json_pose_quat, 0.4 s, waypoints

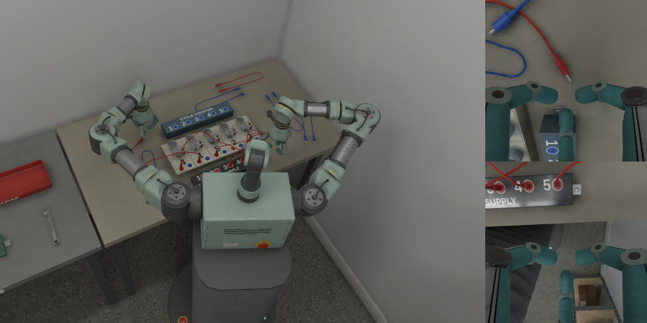R 383 -169 186, 0 0 -100, -13 -99 0, 24, tips 0 -20 132, 17 10 133, -17 10 132. L 567 366 59, 0 0 -100, 57 82 1, 23, tips 0 20 132, 17 -10 132, -17 -10 132. Base. Camera -622 194 1540, 56 -14 -81, -7 -99 11
{"right": {"position": [0.383, -0.169, 0.186], "rotation": [0.000, -0.998, 0.063, -0.002], "gripper": 0.024, "thumb": [0.000, -0.020, 0.132], "index": [0.017, 0.010, 0.133], "middle": [-0.017, 0.010, 0.132]}, "left": {"position": [0.567, 0.366, 0.059], "rotation": [0.001, 0.300, 0.954, 0.002], "gripper": 0.023, "thumb": [0.000, 0.020, 0.132], "index": [0.017, -0.010, 0.132], "middle": [-0.017, -0.010, 0.132]}, "base": [0.000, 0.000, 0.000]}

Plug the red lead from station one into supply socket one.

{"right": {"thumb": [0.000, -0.020, 0.133], "index": [0.018, 0.010, 0.132]}, "left": {"position": [0.544, 0.385, 0.002], "rotation": [0.000, 0.303, 0.953, -0.003]}, "base": [0.000, 0.000, 0.001]}
